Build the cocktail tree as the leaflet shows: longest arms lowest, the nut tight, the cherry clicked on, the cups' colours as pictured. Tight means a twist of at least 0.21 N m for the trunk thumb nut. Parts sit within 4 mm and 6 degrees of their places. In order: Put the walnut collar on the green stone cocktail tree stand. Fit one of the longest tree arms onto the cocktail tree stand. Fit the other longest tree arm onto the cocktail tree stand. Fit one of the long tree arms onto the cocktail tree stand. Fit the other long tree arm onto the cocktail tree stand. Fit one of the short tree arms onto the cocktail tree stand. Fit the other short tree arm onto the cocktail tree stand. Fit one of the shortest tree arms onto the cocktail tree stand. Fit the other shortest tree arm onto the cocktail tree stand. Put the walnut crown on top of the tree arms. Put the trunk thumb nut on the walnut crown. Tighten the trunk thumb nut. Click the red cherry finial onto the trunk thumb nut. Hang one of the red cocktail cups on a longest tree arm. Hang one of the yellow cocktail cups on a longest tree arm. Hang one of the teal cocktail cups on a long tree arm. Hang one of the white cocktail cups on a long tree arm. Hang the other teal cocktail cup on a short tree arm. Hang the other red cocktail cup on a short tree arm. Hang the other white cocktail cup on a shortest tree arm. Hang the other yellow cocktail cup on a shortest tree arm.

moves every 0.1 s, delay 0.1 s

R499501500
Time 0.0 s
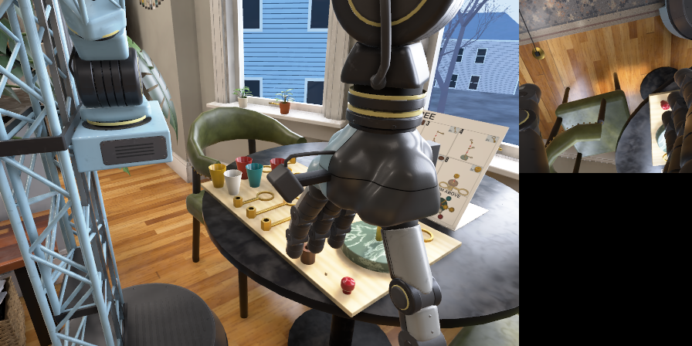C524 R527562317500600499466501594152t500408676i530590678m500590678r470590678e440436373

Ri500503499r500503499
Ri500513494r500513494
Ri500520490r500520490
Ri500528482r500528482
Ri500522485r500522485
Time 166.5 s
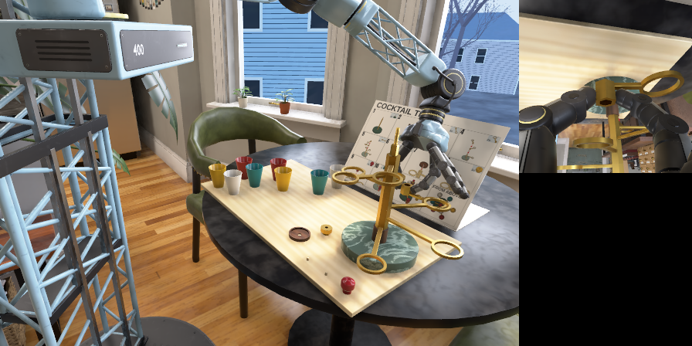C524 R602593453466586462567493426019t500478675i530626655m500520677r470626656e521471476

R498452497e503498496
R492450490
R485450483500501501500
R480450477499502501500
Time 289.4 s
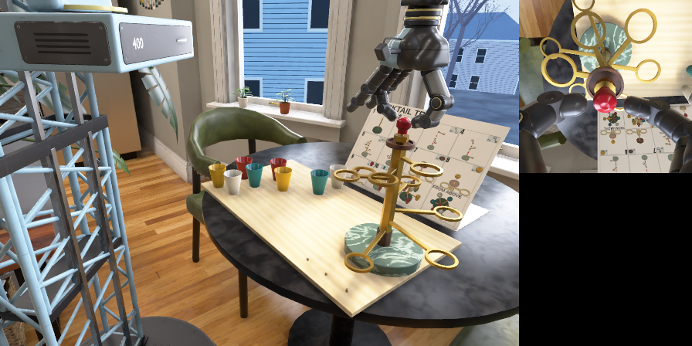C524 R574545413500600500454500589040t500467658i530622660m500531660r470623659e505378392

R499489498i500504496
R498482498
R498480498
R499483497i500503497
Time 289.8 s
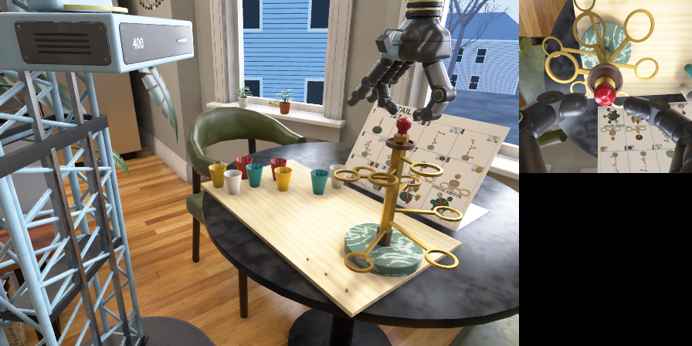C524 R574540413500600500454500589040t500467658i530621660m500531660r470623659e502376392

R499489498
hold
hold
R499501498i500503497
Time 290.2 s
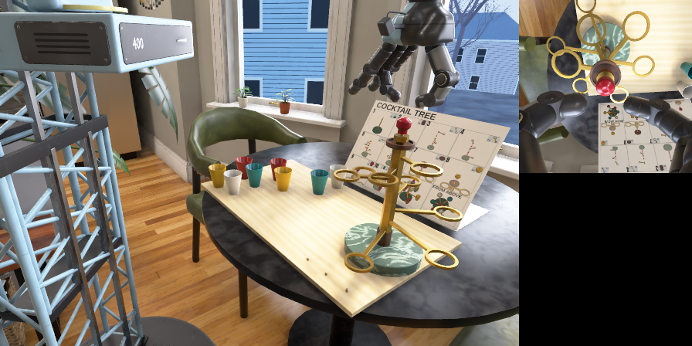C524 R574535413500600500454500589040t500467658i530620661m500531660r470623659e498373392

hold
hold
Ri500505496
Rt500493507m500507507
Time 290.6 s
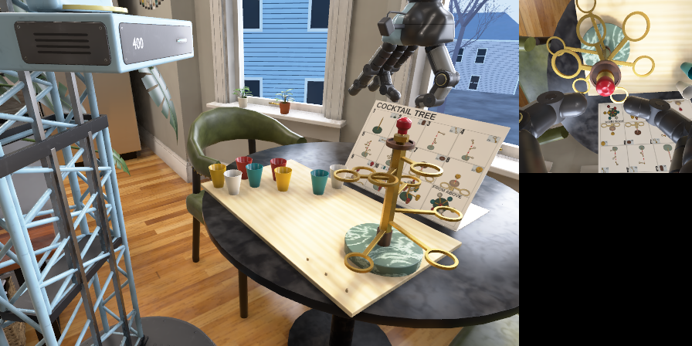C524 R574535413500600500454500589040t500467658i530620662m500531660r470623659e498373392

Rt500478517m500525517
Rt500459520i500504496m500546519
Rt500450512m500550510
Rt500460503
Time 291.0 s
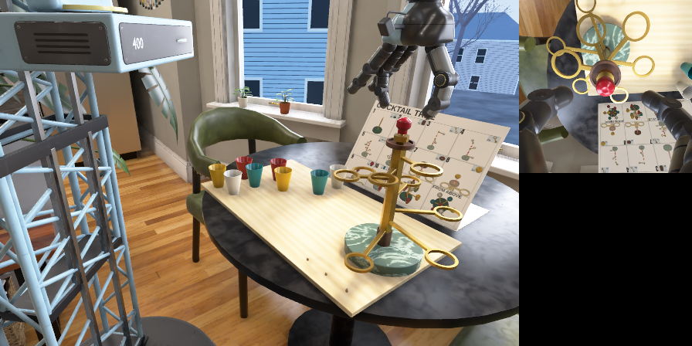C524 R574535413500600500454500589102t500440677i530622659m500565679r470623659e498373392

Ri500504496m500516498
Rt500490497i500503497
hold
R498500499t500500499m500498500r500502498
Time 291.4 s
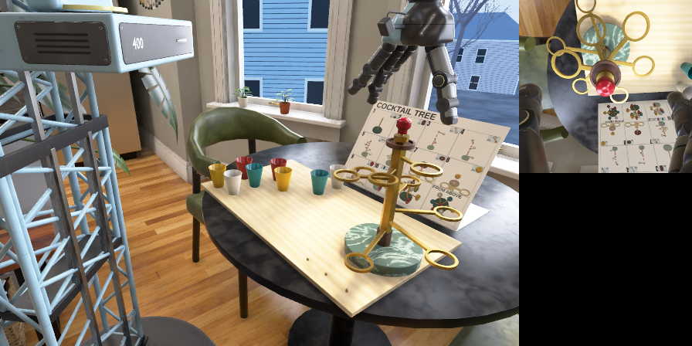C524 R574535413500600500454500589152t500408676i530621660m500590678r470623659e498373392

R495498503501499500500t500504500m500494500
R490495508501497500500t500508500m500491500
R483492516501495499500t500510500m500490500
R477491523501493498500t500510499m500490499
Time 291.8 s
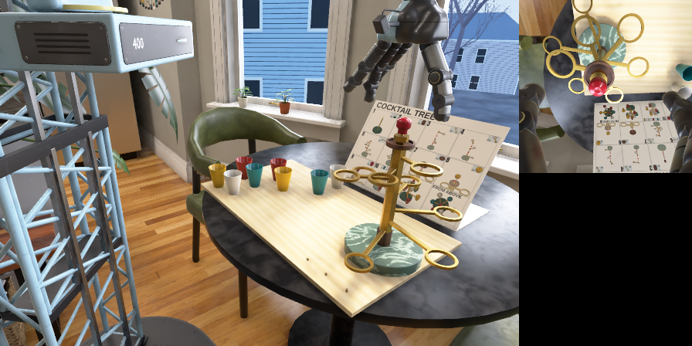C524 R570533417501600501450500587142t500416677i530620661m500581679r470622659e495371393

R472494529501492498500t500509499m500490499
R470500532502491499500t500507500m500490500
R469507533502491499500t500506500m500490500
R470512534502491499500t500507500m500489500
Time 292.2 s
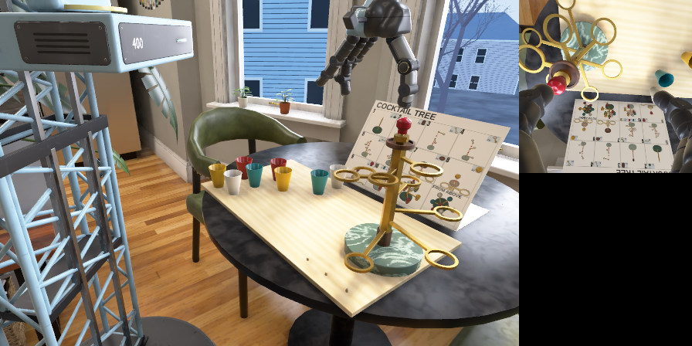C524 R559532428503600502441500581122t500424676i530620661m500570678r470622659e490367396

R471516535502491499500t500507499m500488500
R471520534502491499500t500508499m500488500e522515537
R472523533502491499500t500508499m500488500e524518540
R473524533502491499500t500508500m500488500e526520541
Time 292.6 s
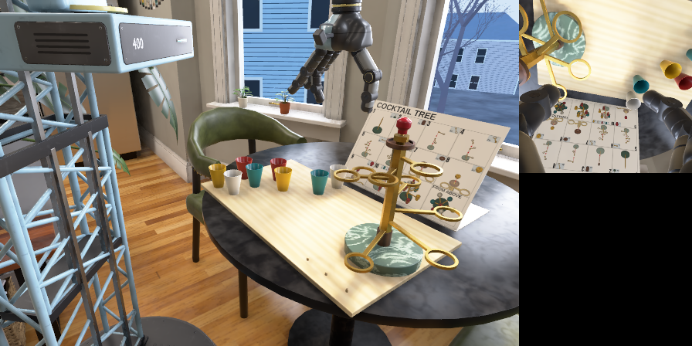C524 R546539443504600505431500572100t500432676i530620661m500556678r470622659e490367404

R474525532503492499500t500509500m500495500e526522543
R473526532503492499500t500510500m500495500e525523546
R474525533502491498500t500510500m500496500e523524548
R473525533502491498500t500510500e521525551
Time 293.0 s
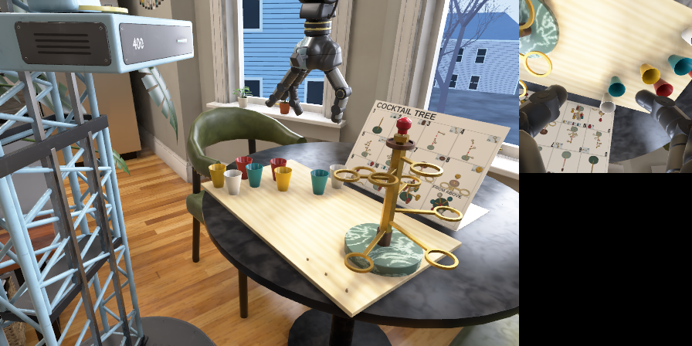C524 R535550458505600508422499563082t500442676i530620661m500547678r470622659e495371417

R474525533502492499500t500509500
R473526532502492499500t500505500
R473526532502491499500t500505500
R473525533502491499500t500502500m500496500r500502498
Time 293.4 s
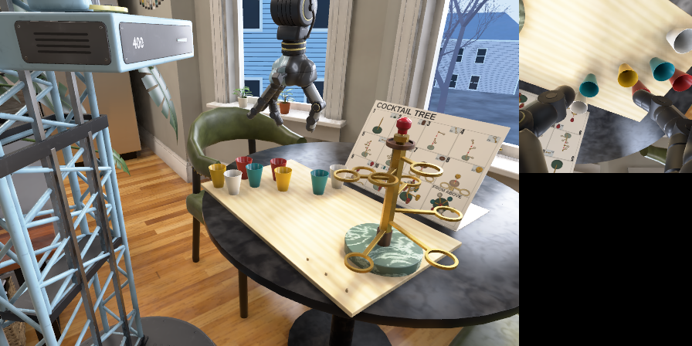C524 R523561472505599512415498553071t500451676i530620661m500545678r470622659e498377434

R474525534502492499500t500505500i500501499m500490499r500499500
R474526533502492499500t500502500i500504496m500500501r500503498
R473526533502492499500i500505496m500503500r500505496
R473526533502492499500i500503497r500503497
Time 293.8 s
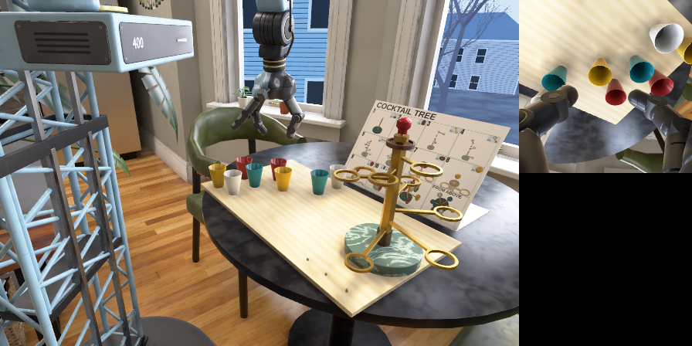C524 R511573489504599515409498540064t500454676i530620661m500542678r470622660e496388459

R473526533502491499500i500505496r500503497
R473526533502491499500
R473525533502491499500
R473525532502491499500
